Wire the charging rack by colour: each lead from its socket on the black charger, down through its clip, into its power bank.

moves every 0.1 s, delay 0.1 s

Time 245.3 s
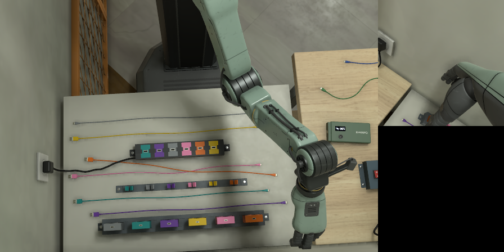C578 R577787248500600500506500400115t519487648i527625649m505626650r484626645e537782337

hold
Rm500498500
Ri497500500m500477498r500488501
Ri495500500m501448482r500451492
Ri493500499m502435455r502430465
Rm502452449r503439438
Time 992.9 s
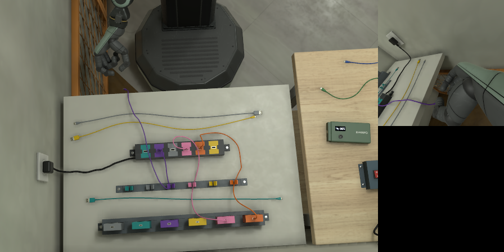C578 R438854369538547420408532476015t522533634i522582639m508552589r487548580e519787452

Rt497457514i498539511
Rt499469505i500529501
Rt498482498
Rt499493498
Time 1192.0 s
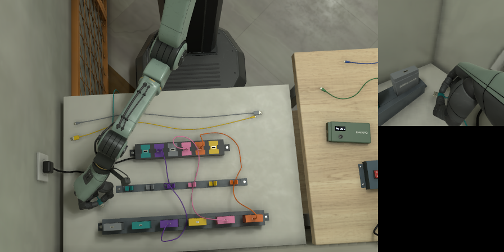C578 R428845257513592462415490449002t523540628i525568631m508554576r487552568e484809374

R507481507497479512500t501506498i501494497
R509483508497479513500t501507497m500500499
R512485508497479514500i501493496
R514487508497479514500t501508496i502492495
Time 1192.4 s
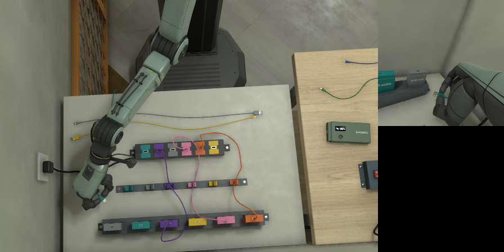C578 R431837260507592462439474425002t523540628i525569631m508554576r487552568e486812380

R516488507497479513500
R516489507497479513500t501509496i502490495
R516490508497479513500
R516492510496479513500
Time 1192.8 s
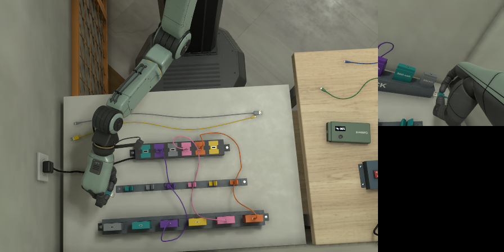C578 R439831264499591458477459412002t523540628i526568631m508554576r487552568e488813385

R515494513496479513500
R513495516496480514500
R512496518495480514500
R511498520495481515500
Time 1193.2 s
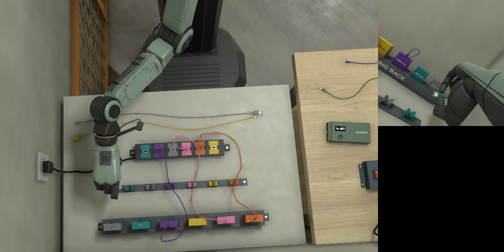C578 R445828270493587451515452414002t523540628i525568631m508554576r487552568e489815391

R511499520495481515500
R511500518494481515500
R511502511494482515500
R510503505494482515500
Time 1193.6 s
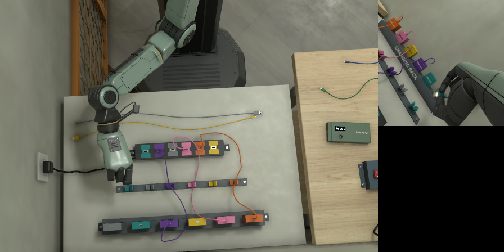C578 R450827277487579440549452427002t523540628i525568631m508554576r487552568e491816395

R510502498493482514500
R509501493493483512500
R507501492495487509500
R505500494496491506500
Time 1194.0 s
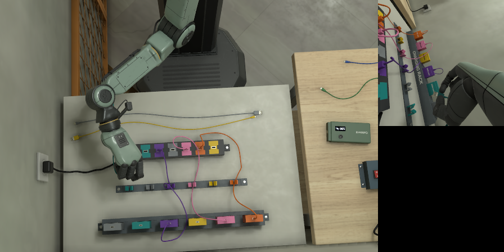C578 R454827275489570430573458447002t523540628i525568631m508554576r487552568e489815393

R503500496t501508497i500492496
Rt501505498i500495497r500500499
R500500500t501504499i500495498
Rm500500501r500499500
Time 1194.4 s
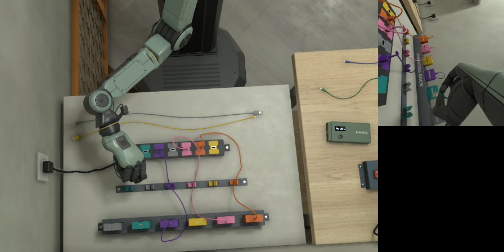C578 R454827274490568428576458450002t523540629i524568631m508554576r487552567e488815392

hold
hold
B495500500
B482500500
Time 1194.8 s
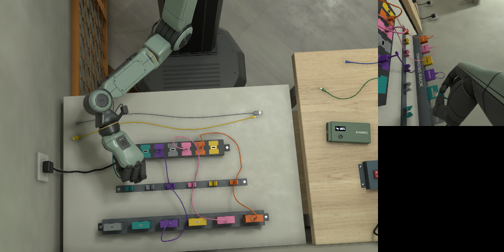C578 R454827274490569428576459450002t524540629i524568631m508554577r487551567e488815392

B468500500
B459500501
B457500501
B461500501
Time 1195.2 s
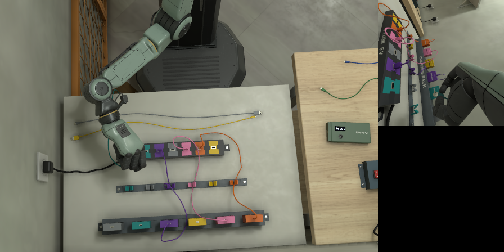C578 R454827289490569428576458450002t524540629i524568631m508554577r487551567e487815409

B471500500
B485500500
hold
hold
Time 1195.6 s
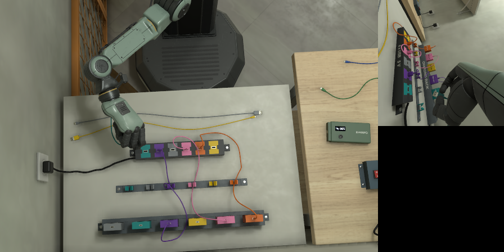C578 R453827299490568428576458450002t524540629i524568631m508554577r487551567e487815417

hold
hold
hold
hold
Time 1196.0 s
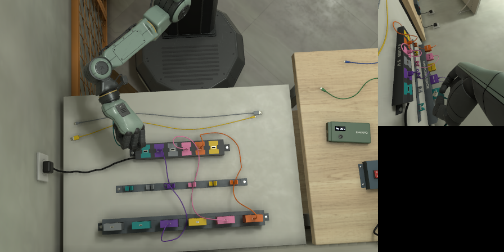C578 R453827299490569428576458450002t524540629i524568631m508554577r487551567e487815417

hold
hold
hold
R501499498499498502500
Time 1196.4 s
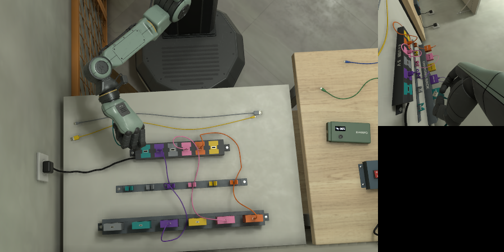C578 R453827299490569428576458450002t524540629i524568631m508554577r487551567e487815417

R503500495497495504500
R506501491495490506500
R508501489494487509500
R509501491492485511500t499505498i501495497r500500501
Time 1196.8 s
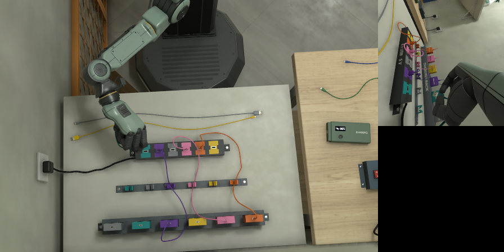C578 R455827296493564423584462461002t524540629i524568631m508554577r487551567e484814413

R510503495491484512500t499506498i501494497
R510504500491484513500t499507497i501493496r500501500
R510505505491484513500t500508497i501492496m500500499
R509507511491485513500t501509496i502491495
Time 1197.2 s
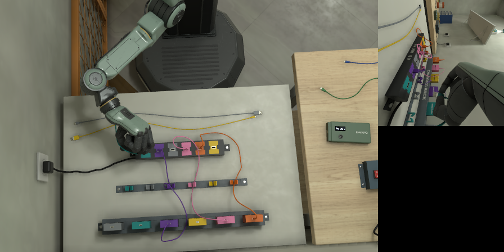C578 R460828294502552415596476488002t523540629i524568631m508554577r487552568e482812410

R508509514491486513500t501510496i502490495
R507513512493489510500
R506515508495492507500
R504517502497496504500i502491495
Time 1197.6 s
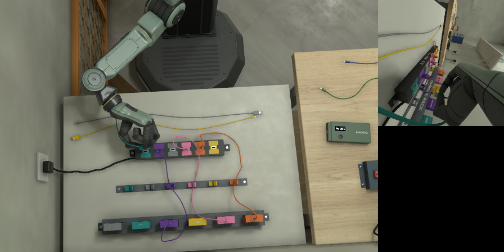C578 R464833299511541410599495509002t523540629i525568632m508554576r487552568e482813411

R502518497499498501500t500507497i501493496
R501514496t500506498i501494497
R500509497m500500501
R499504498
